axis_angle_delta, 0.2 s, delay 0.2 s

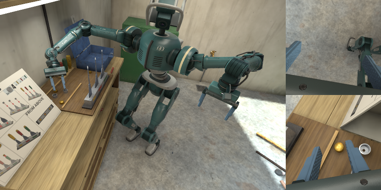R 562 -320 867, 29 64 -71, 91 -42 -1, 44. L 310 471 1044, 0 0 -100, 0 -100 0, 110. Base. Camera 937 474 1481, -68 -40 -61, -59 80 13

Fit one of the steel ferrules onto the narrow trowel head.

right position: 4.4 -1.5 -1.8; rotation: -0.52 0.31 -0.80 18.3
left position: 0.0 0.0 0.0; rotation: -0.77 -0.34 -0.54 0.1
base: 0.0 0.0 0.0
